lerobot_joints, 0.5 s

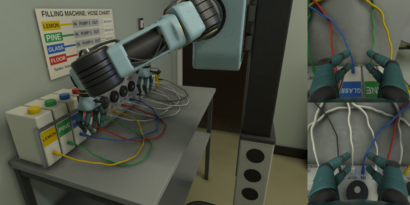R joints 60 54 -81 100 67 -75 -45, 472 -247 110, 7 0 -100, -3 100 0, 36, tips 19 -26 131, 19 26 131, -19 26 131, -19 -28 131. L joints 59 49 -78 96 68 -81 -44, 471 223 112, 0 0 -100, 3 100 0, 35, tips 19 25 131, 19 -26 131, -19 -26 131, -19 25 131. Torso joints 801. Base. Camera -61 815 501, 39 -85 -37, -92 -40 -5
{"right_j1.pos": 60.5, "right_j2.pos": 54.3, "right_j3.pos": -81.1, "right_j4.pos": 100.0, "right_j5.pos": 67.1, "right_j6.pos": -75.3, "right_j7.pos": -44.6, "right_grip.pos": 32, "right_thumb_x.pos": 18.8, "right_thumb_y.pos": -25.9, "right_thumb_z.pos": 130.8, "right_index_x.pos": 18.6, "right_index_y.pos": 25.9, "right_index_z.pos": 130.9, "right_middle_x.pos": -18.6, "right_middle_y.pos": 25.8, "right_middle_z.pos": 131.3, "right_ring_x.pos": -18.6, "right_ring_y.pos": -27.8, "right_ring_z.pos": 131.3, "left_j1.pos": 59.0, "left_j2.pos": 48.7, "left_j3.pos": -77.7, "left_j4.pos": 96.5, "left_j5.pos": 68.4, "left_j6.pos": -80.9, "left_j7.pos": -44.4, "left_grip.pos": 31, "left_thumb_x.pos": 18.7, "left_thumb_y.pos": 25.5, "left_thumb_z.pos": 130.6, "left_index_x.pos": 18.6, "left_index_y.pos": -25.8, "left_index_z.pos": 130.6, "left_middle_x.pos": -18.6, "left_middle_y.pos": -25.7, "left_middle_z.pos": 131.0, "left_ring_x.pos": -18.6, "left_ring_y.pos": 25.5, "left_ring_z.pos": 131.2, "t1.pos": 801.5, "forward.pos": 0.0, "left.pos": 0.0, "turn_left.pos": 0.0}

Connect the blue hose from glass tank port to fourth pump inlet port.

{"right_j1.pos": 57.8, "right_j2.pos": 78.1, "right_j3.pos": -78.6, "right_j4.pos": 116.7, "right_j5.pos": 74.7, "right_j6.pos": -74.3, "right_j7.pos": -50.3, "right_grip.pos": 32, "right_thumb_x.pos": 18.8, "right_thumb_y.pos": -26.5, "right_thumb_z.pos": 131.3, "right_index_x.pos": 18.6, "right_index_y.pos": 26.2, "right_index_z.pos": 131.4, "right_middle_x.pos": -18.6, "right_middle_y.pos": 25.8, "right_middle_z.pos": 131.5, "right_ring_x.pos": -18.6, "right_ring_y.pos": -26.3, "right_ring_z.pos": 131.2, "left_j1.pos": 54.3, "left_j2.pos": 75.8, "left_j3.pos": -74.6, "left_j4.pos": 116.4, "left_j5.pos": 73.7, "left_j6.pos": -76.7, "left_j7.pos": -48.9, "left_grip.pos": 31, "left_thumb_x.pos": 18.7, "left_thumb_y.pos": 26.0, "left_thumb_z.pos": 130.9, "left_index_x.pos": 18.6, "left_index_y.pos": -25.9, "left_index_z.pos": 130.5, "left_middle_x.pos": -18.6, "left_middle_y.pos": -25.6, "left_middle_z.pos": 131.1, "left_ring_x.pos": -18.6, "left_ring_y.pos": 25.4, "left_ring_z.pos": 131.2, "t1.pos": 801.4, "forward.pos": -0.1, "left.pos": 0.0, "turn_left.pos": 0.0}
